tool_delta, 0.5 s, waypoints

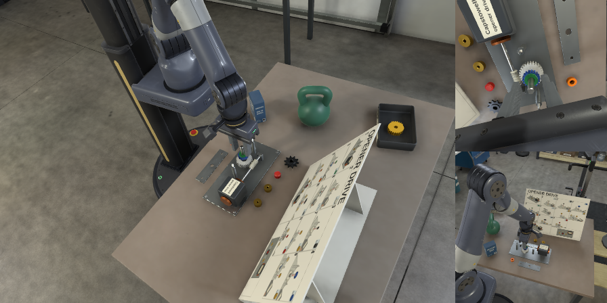R -80 722 584, 0 100 -1, -82 0 57, 35. Base. Camera 1541, -13 77 62, 99 17 0

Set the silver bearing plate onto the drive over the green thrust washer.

R523540469500500500512 B500500500
